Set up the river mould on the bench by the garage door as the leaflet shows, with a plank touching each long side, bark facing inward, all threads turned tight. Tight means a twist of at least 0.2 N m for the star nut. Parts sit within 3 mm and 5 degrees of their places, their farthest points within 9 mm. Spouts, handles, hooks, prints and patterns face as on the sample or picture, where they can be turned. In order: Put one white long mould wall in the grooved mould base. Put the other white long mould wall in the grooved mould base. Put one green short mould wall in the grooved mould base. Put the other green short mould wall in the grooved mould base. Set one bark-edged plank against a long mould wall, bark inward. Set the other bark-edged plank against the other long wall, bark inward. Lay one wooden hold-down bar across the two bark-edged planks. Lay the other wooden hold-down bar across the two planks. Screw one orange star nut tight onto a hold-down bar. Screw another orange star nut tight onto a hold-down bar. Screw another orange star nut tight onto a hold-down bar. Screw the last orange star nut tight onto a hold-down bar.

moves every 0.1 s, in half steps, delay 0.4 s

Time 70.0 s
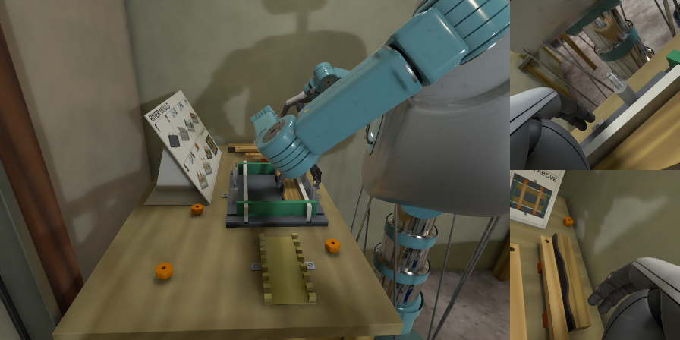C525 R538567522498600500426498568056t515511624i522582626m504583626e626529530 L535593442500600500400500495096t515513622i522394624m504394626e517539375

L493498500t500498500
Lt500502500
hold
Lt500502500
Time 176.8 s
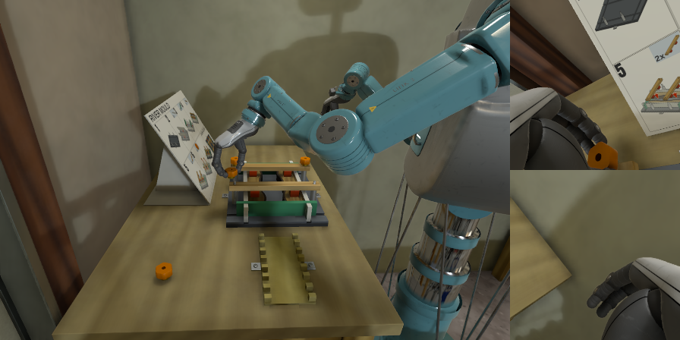C525 R575566521500600501474499596047t515515624i521578625m504578626e640560484 L486573423500600500585500552027t515476624i521435626m504435625e540535371

L499502502499500502500t501482496
L500504503500500503500
L502506501
L500508500
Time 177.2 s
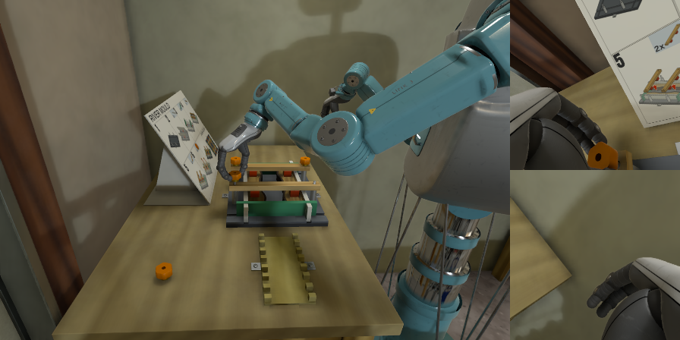C525 R575566521500600501474499596047t515515624i521578625m504578626e640560484 L487575423502600500584499554027t515476624i521435626m504435625e540536372

L498510499
L500510500500508500500
L500506500500546500500
L502502501500588500500
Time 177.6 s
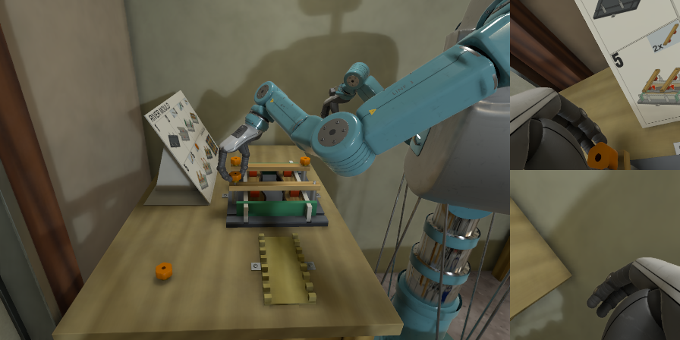C525 R575566521500600501474499596047t515515624i521578625m504578626e640560484 L487576423500600500584500554027t514476624i521435626m504434626e541536372

L501502498500612500500e492486390
L501502498500608500500
L501502498500570500500
hold
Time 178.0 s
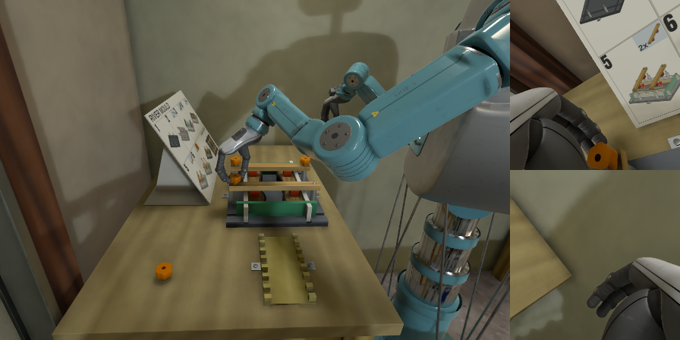C525 R575566521500600501474499596047t515515624i521578625m504578626e640560484 L487577423500600500597500525027t514476625i521435626m504434626e541537363

hold
hold
L501502498t501491498i500507498m500502499
Lt499500500i500501500m500501500
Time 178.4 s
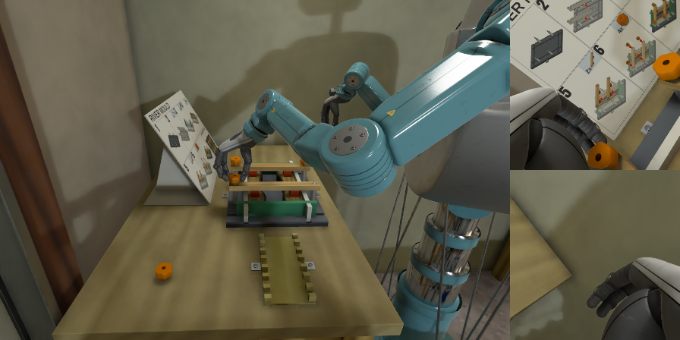C525 R575566521500600501474499596047t515515624i521578625m504578626e640560484 L487577424499600500597500474027t515476625i521435626m504435625e539534349

L498504499t500501500i500499500m500499500
L490504497t500502500i500499500m500498500
L470504483500492500500t500502500i500498500m500497500
L451502469500482500500t500502500i500497500m500497500
L440502483502476501500t499503500i500490500m500491500
L443502513502476501500t500502499i500489499m500491500
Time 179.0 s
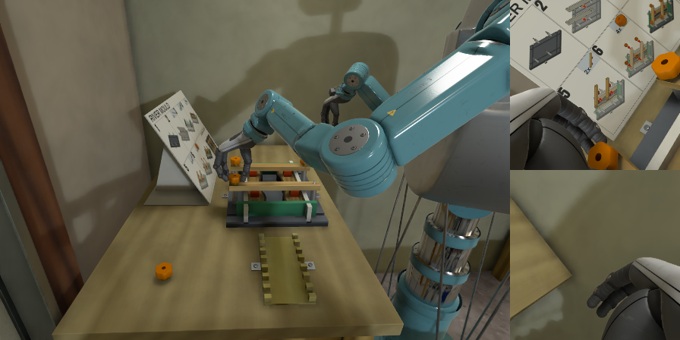C525 R575566521500600501474499596047t515515624i521578625m504578626e640560484 L486578423500600500597500474031t516479625i521434626m504433626e539534349

L469500542502478501500t502501499i500492499
L500498554502478501500t506500500
L533498547502476501500t510502501e502508544
L559502524500476500500t512509501
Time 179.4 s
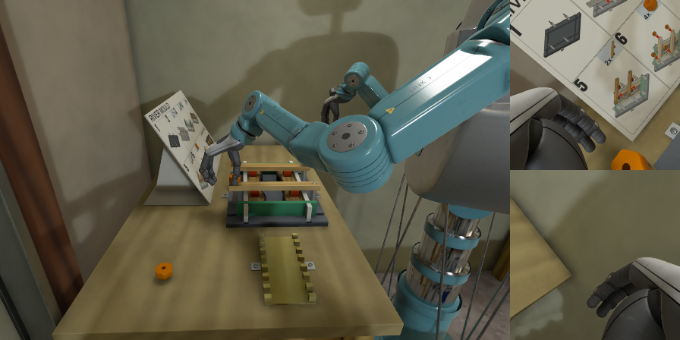C525 R574566521500600501474499596047t515515624i521578625m504578626e640560484 L476578420500600500599500488047t510487624i521425626m504425626e538533354

L559506481497476500500t506515501
L537502450499476502500t501511500
L500500443500476500500t498502500
L471500451500476500500t496497500
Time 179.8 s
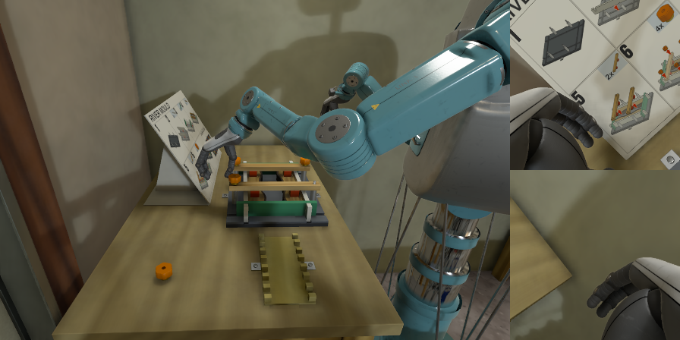C525 R574566521500600501474499596047t515515624i521578625m504578626e640560484 L480578428500600500600500504043t519480624i521422625m504422626e538534362

L452500477500476500500t496494500
L446500505500476500500t498490500
L464500538502478501500t503489501
L494500558502478501500t507491501
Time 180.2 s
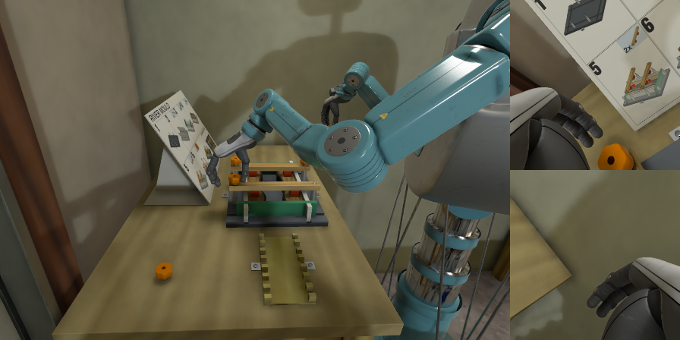C525 R575566521500600501474499596047t515515624i521578625m504578626e640560484 L482578418500600500598500521056t517493624i521422625m504422626e540536357

L532500551500478500500t509499501
L558502526500476500500t507506501
L558504486499476502500t502509501e514518491
L544502461499478502500t498509501
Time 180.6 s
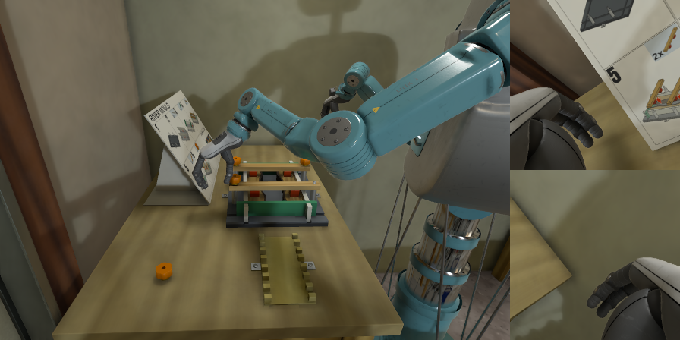C525 R574566521500600501474499596047t515515624i521578625m504578626e639560484 L475578421500600501593500537037t511475623i521422625m504422626e538534368

L525502463498486499500t495507500
Lt493502500
Lt494500500
Lt497498500
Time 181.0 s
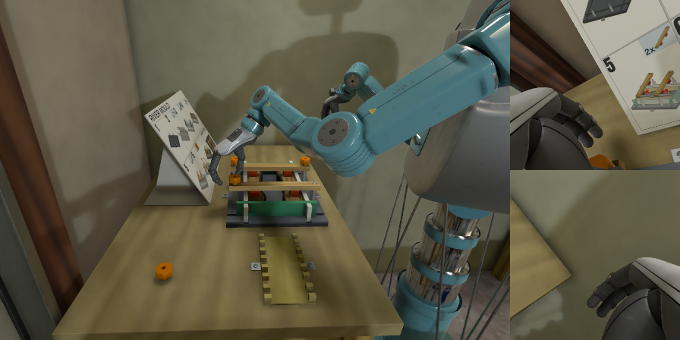C525 R575566521500600501474499596047t515515624i521578625m504578626e640560484 L486578421499600500585501552047t522484625i521422625m504422626e541537369

L500500500
L491500488
L475502469
L461502469
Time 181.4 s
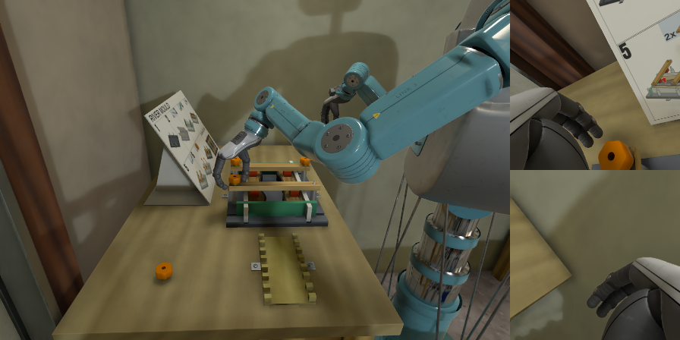C525 R575566521500600501474499596047t515515624i521578625m504578626e640560484 L486578419500600500584500554049t515486625i521422625m504422626e541537367

L446500490t502495499
L449500522t504494500
L469498552t509494500
L505500561t509500501
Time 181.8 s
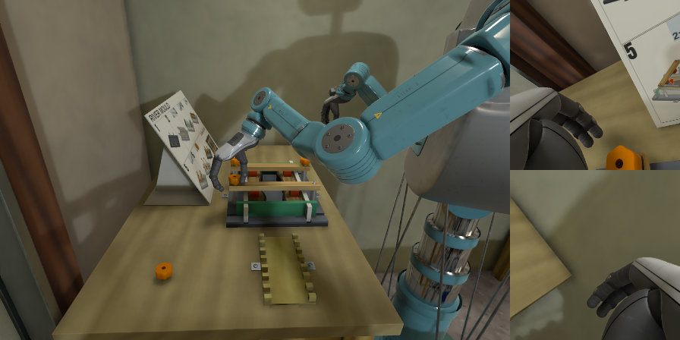C525 R575566521500600501474499596047t515515624i521578625m504578626e640560484 L483579414500600500584500554051t511488624i521422625m504422626e541537365

L539502549t507505501
L547502530t503508501
L536500519t500507500
L527500507t497497500i500505500m500506499
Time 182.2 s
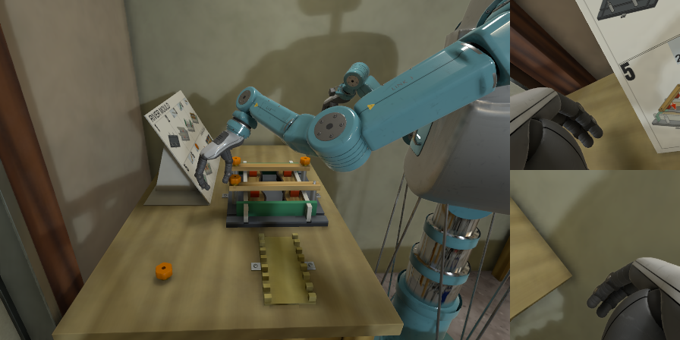C525 R574566521500600501474499596047t515515624i521578625m504578626e640560484 L476578421500600500584500554039t517476624i521422625m504422626e539533374

L527502490t496495500m500506500
L524500481e501510471
L512500487t498496500i500504500m500505500
Lt499496500i500504500m500505500
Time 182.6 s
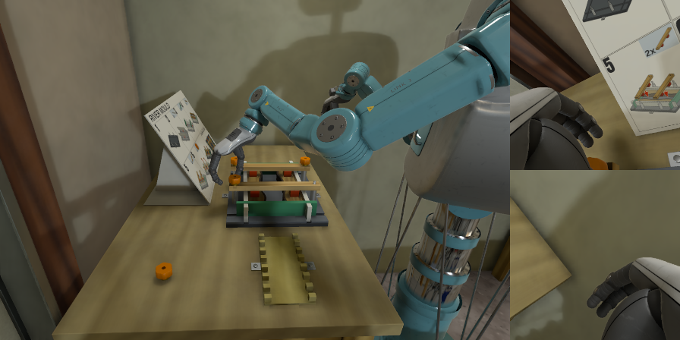C525 R575566521500600501474499596047t515515624i521578625m504578626e640560484 L484579426500600500584500554045t519483624i521423625m504424625e541536375

Li500504500m500505500
Lt500496500i500504500m500505500
Lt500501500i500504500m500501500
Lt501494499m500503499
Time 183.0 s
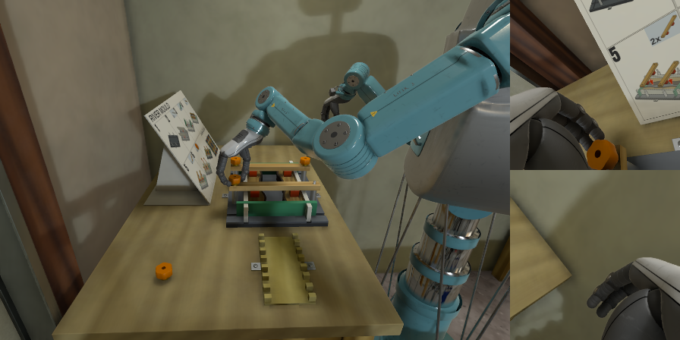C525 R575566521500600501474499596047t515515624i521578625m504578626e640560484 L487579423500600500584500554032t515477624i521429625m504431625e541537371

Lt502478494i499512497m500508497
Lt504464486i499520493m501512495
L500500500500508500500t503471490i499517494m501510496
L500500500500544500500t503471490i499518494m501512496
L500502500500582500500
L500502500500604500500t503469489i499519494
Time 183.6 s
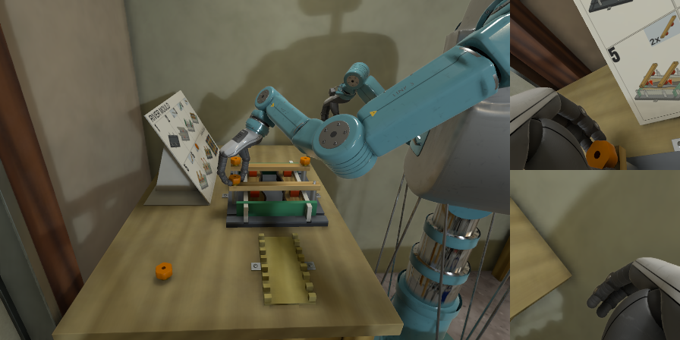C525 R575566521500600501474499596047t515515624i521578625m504578626e640560484 L487579423500600500584500554026t515474624i521433625m504434625e541537371

L500504500500610500500e489474397
L500504500501610498500t503465486i499521492m501513495
L500506500501608498500t504462483i499523491m501514494
L500506500501604498500t503460482i499525490m501514494
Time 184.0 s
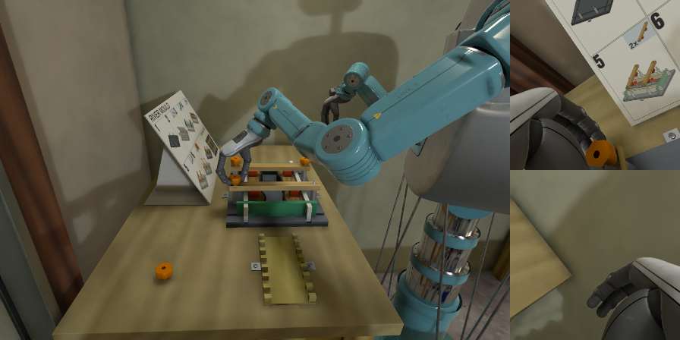C525 R575566521500600501474499596047t515515624i521578625m504578626e640560484 L487579423500600500598500518025t515474624i521433625m504434625e541537357

L502506501501600498500e478452469
L502506501501594498500t499461482
L503506502501590498500
L503506502500590500500
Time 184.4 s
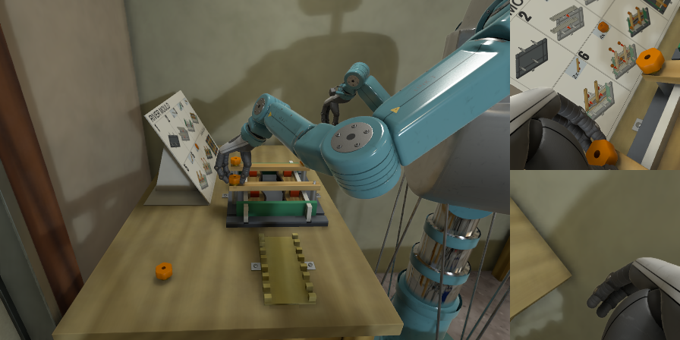C525 R575566521500600501474499596047t515515624i521578625m504578626e640560484 L487579423500600500582500443024t518473624i521433625m504435625e538529342

L505504504498594499500t492462483m501510496
L506504502500594497500t488462483
L509504502501566498500
Lt482463483i500527489
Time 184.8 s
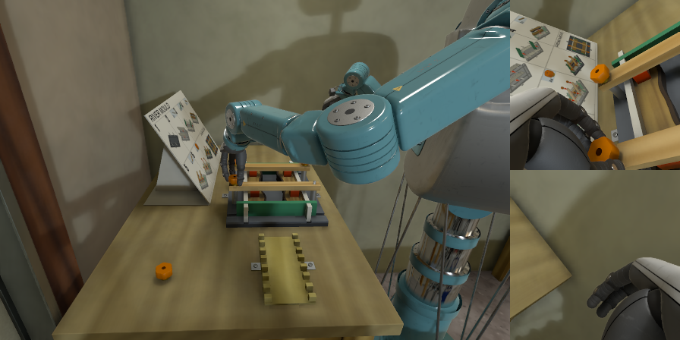C525 R574566521500600501474499596047t515515624i521578625m504578626e640560484 L486579423500600500531500405022t526472624i522433625m504438624e533522343

L510502500498512499500t480464483i500528489
Lt479464482
Lt478464482i497526489
Lt492477492i498515495m501504498
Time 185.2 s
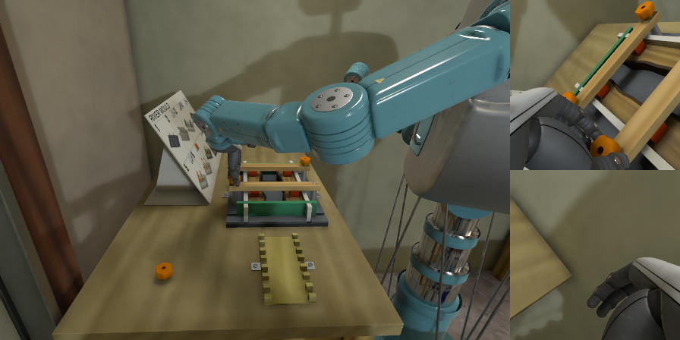C525 R574566521500600501474499596047t515515624i521578625m504578626e640560484 L486579423499600501482501402019t532470623i520432625m504440624e531521353

L510496500t499498500i500502500m500501500
L509494502t500501500i501500500m500499500
L510494500500504497500t499502500i501499500m500498500
L510496500t499502500i501499500m500497500
Lt499503500i501498500m501497500
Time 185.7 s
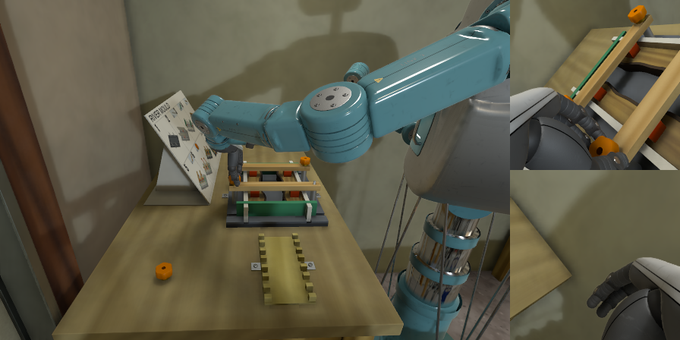C525 R574566521500600501474499596047t515515624i521578625m504578626e640560484 L486579423499600500480500402019t532470623i522432625m503440624e531521353

L509498502500486497500t493509501i500493500m501488500
L506500502498448499500t489510502i499490500m501484500
L504502498498418499500t487508501i498494500m501484500
L504500501501408498500t490504500i498499499m501494500e529526444
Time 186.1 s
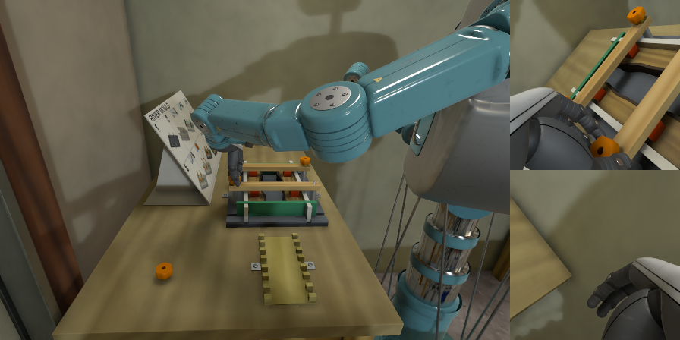C525 R574566521500600501474499596047t515515624i521578625m504578626e640560484 L486579423499600500480500402024t532472623i523429626m503437625e531521353

L503498502503408500500t493496500i499503500m501502501e539552471
L499500502502434501500t496494500i499505500m500504500
L497502500502470501500m500505500
Lt499496500i500505500m500505500
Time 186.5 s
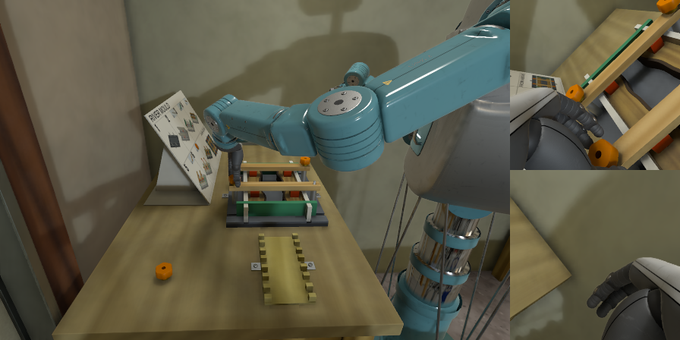C525 R575566521500600501474499596047t515515624i521578625m504578626e640560484 L487579423500600499520499402046t521482625i522421626m504421625e534524343

Lt500496500i500505500m500505500
Lt500501500i500505500m500505500
Li500505500m500505500
Li500505500m500505500
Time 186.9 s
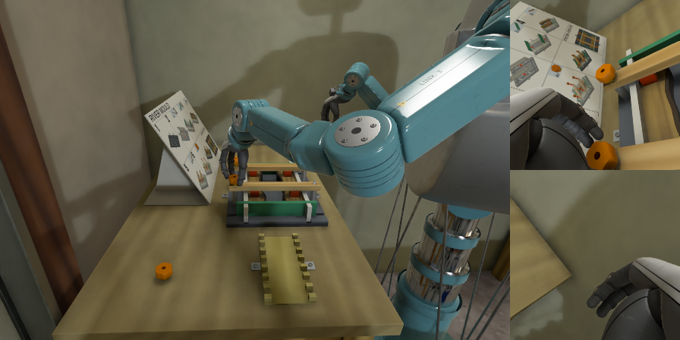C525 R575566521500600501474499596047t515515624i521578625m504578626e640560484 L487579423500600500555500416037t516477624i521426625m504425625e538529341

Li500505500m500505500
Li500501500m500505500
Lt501488498i500508498m500503499
Lt502473492i499517494m500508496
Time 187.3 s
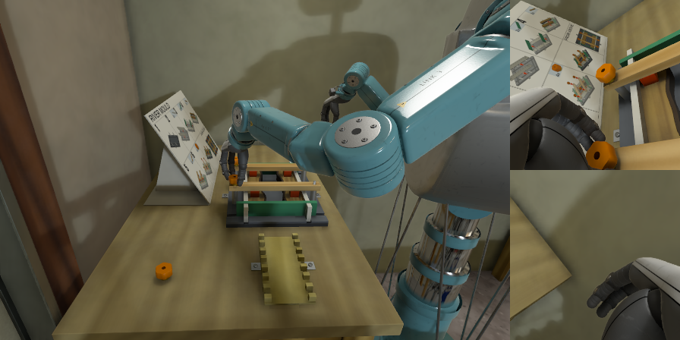C525 R575566521500600501474499596047t515515624i521578625m504578626e640560484 L487579423500600501555500416031t515478625i521432626m504432625e538529341

Lt503464487i499523491m500511495
Lt503466487
L498500499500512500500t504465486i499525490m501513495
L498502499500542500500t504465486
L498502499500570500500t503464486e485488524
L500504500500582500500t501462483i499528488m501513494
L503504500500586500500t497462483m501512495
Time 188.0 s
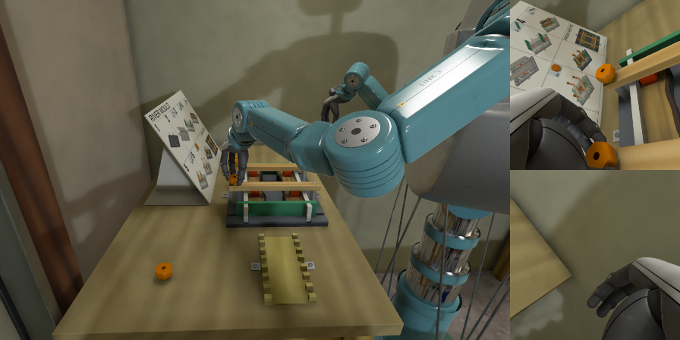C525 R575566521500600501474499596047t515515624i521578625m504578626e640560484 L488579423500600500554500416025t515474624i521435625m504434625e538529341

L503504500499586502500t493463483
L504504498500574500500t488464484i503529488
L506502499500544500500
Lt479467485i503530487m501506497
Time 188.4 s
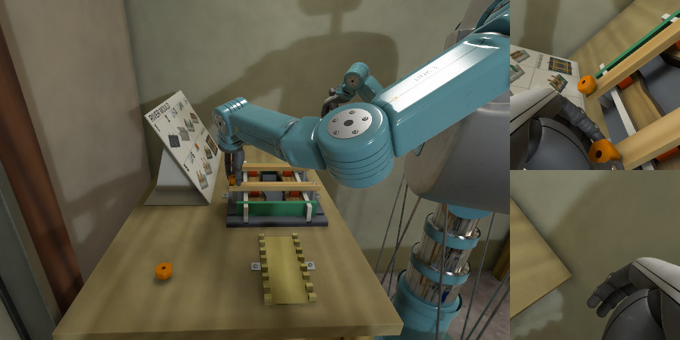C525 R574566521500600501474499596047t515515624i521578625m504578626e640560484 L487579423500600500509500400022t526473624i518434625m504438624e534526349

L508502496
Lt477466484i497528487
Lt484469487i498525490
L508500496t491488497i499511497m501502499
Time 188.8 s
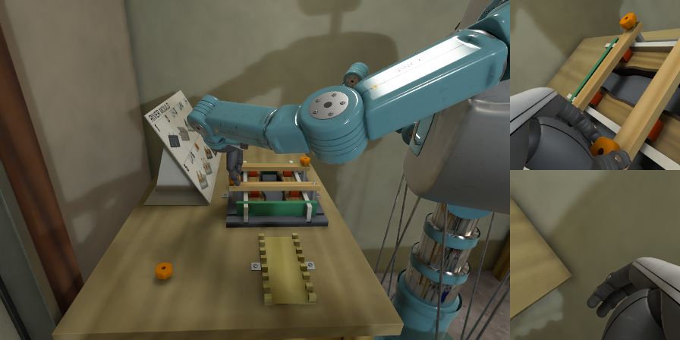C525 R574566521500600501474499596047t515515624i521578625m504578626e640560484 L486579424500600502470502405016t534469622i523435625m504442623e531523358

L508498496t500501500i500499500m500499500
L508494496
L508492496t499502500i501499500m500498500
L508484496t498503500i501499500m500498500
L508472496498500499500m501498499
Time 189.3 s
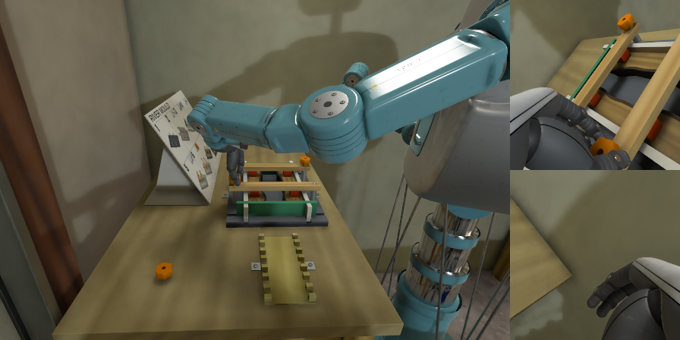C525 R574566521500600501474499596047t515515624i521578625m504578626e640560484 L486579424500600502470501405017t534470622i522434626m503441623e531523358

L500460480498488499500t493508501i500495499m501490499
L485454457500474500500t488510502i499491499m501486499
L468474429500456500500t487508502i498493499m502488500
L459500415500444500500t489505501i499498500m501494501
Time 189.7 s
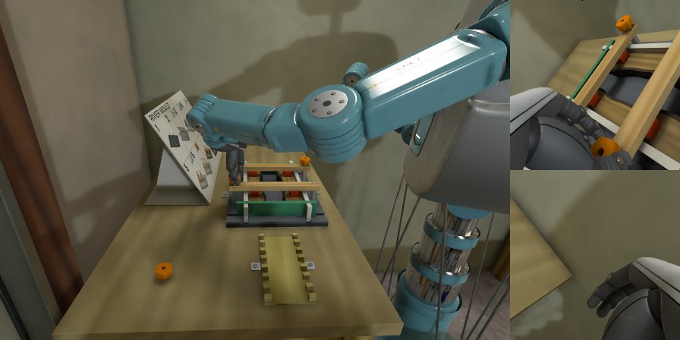C525 R574566521500600501474499596047t515515624i521578625m504578626e640560484 L487578423500600501469501405024t534472622i523430626m502437625e531522357

L456518408500440500500t493502500m501500501
L456526408500440500500t496501500
L456530408500440500500t498500500
L456532408499438502500e526492442
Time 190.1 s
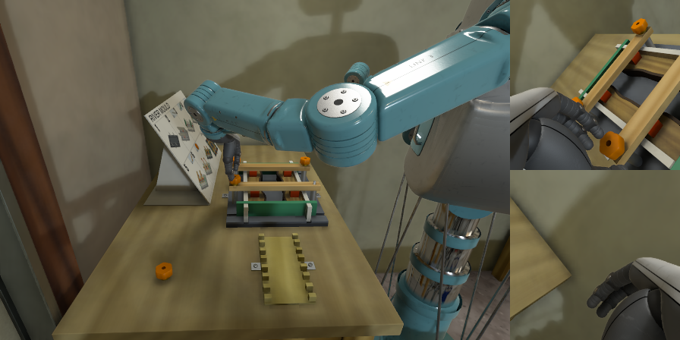C525 R575566521500600501474499596047t515515624i521578625m504578626e640560484 L484571415500600501486501401042t523481624i522423625m503424624e532521347

L457532406499438502500t499500500
L457534406500440500500
L456534408500440500500
L456534408499438502500
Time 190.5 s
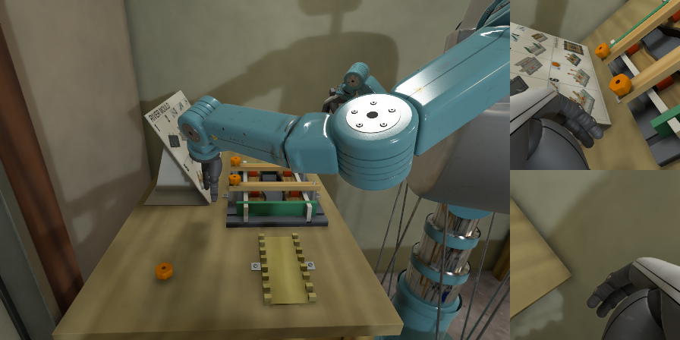C525 R575566521500600501474499596047t515515624i521578625m504578626e640560484 L473576393501600501535500406044t516482624i521424625m504424625e539522329

L460530413499442502500
L465526422500448500500
L471520441500460500500
L481514461499474502500
